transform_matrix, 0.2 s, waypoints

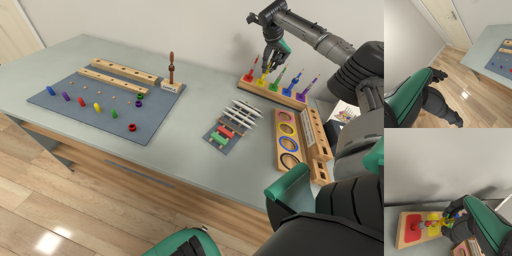R 497 -678 915, -14 1 -99, -8 -100 0, 18, tips 14 30 124, 25 63 126, 6 62 125, -10 43 56, -22 42 51. L 486 288 1289, 0 0 -100, -95 -30 0, 96, tips 15 12 123, 21 -106 124, 4 -106 125, -13 -107 122, -28 -104 102. Base. Head -32 39. Camera 167 -46 1208, 50 -42 -76, -52 -84 12
right matrix: 0.986 -0.077 -0.144 0.497 -0.077 -0.997 0.009 -0.678 -0.145 0.002 -0.989 0.915; gripper: 0.018; thumb: 0.014 0.030 0.124; index: 0.025 0.063 0.126; middle: 0.006 0.062 0.125; ring: -0.010 0.043 0.056; little: -0.022 0.042 0.051
left matrix: 0.300 -0.954 -0.001 0.486 -0.954 -0.300 0.000 0.288 0.000 0.001 -1.000 1.289; gripper: 0.096; thumb: 0.015 0.012 0.123; index: 0.021 -0.106 0.124; middle: 0.004 -0.106 0.125; ring: -0.013 -0.107 0.122; little: -0.028 -0.104 0.102
base: 0.000 0.000 0.000
head: -0.566 0.683

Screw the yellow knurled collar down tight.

right matrix: 0.914 0.384 -0.130 0.496 0.380 -0.923 -0.049 -0.678 -0.139 -0.004 -0.990 0.915; gripper: 0.021; thumb: 0.014 0.028 0.124; index: 0.025 0.064 0.126; middle: 0.006 0.064 0.125; little: -0.021 0.041 0.051
left matrix: 0.300 -0.954 0.001 0.485 -0.954 -0.300 0.001 0.287 -0.001 -0.001 -1.000 1.289
head: -0.566 0.681
